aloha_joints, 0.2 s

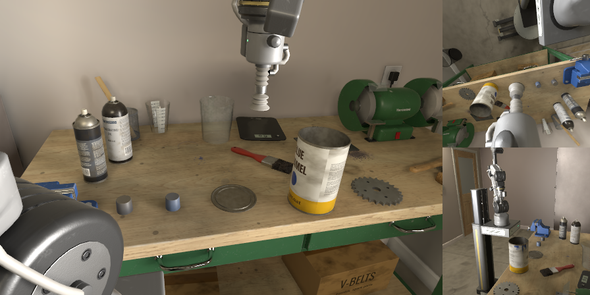R joints 38 -22 -18 125 -7 76 -53, 183 -232 1243, 0 0 -100, 0 100 0, 40. Torso joints 580. Base. Camera -134 -110 1357, 87 -21 -45, -22 -98 4
[0.657, -0.390, -0.319, 2.184, -0.128, 1.332, -0.923, 1.00, 0.580, 0.000, 0.000, 0.000]

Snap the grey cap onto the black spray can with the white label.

[0.612, -0.366, -0.228, 2.258, -0.086, 1.242, -0.798, 1.00, 0.580, 0.000, 0.000, 0.000]
